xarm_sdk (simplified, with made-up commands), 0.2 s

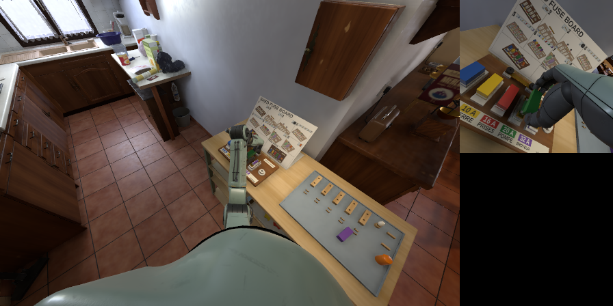R 703 94 931, -1 -1 -100, 84 -54 -1, 63, tips 19 16 149, 31 99 150, 8 98 150, -14 51 67. Base. Camera 104 25 1614, 62 21 -76, 32 -95 0
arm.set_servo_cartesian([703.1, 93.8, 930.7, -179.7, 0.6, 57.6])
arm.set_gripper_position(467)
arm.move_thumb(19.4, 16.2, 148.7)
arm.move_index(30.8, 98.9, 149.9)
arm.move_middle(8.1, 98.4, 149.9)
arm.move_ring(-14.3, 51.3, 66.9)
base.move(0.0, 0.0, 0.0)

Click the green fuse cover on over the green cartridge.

arm.set_servo_cartesian([705.5, 99.6, 925.9, -179.8, 0.2, 57.7])
arm.set_gripper_position(360)
arm.move_thumb(20.3, 42.6, 144.6)
arm.move_index(29.8, 89.1, 149.6)
arm.move_middle(8.1, 82.1, 146.7)
arm.move_ring(-14.3, 51.4, 66.8)
base.move(0.1, 0.0, 0.0)
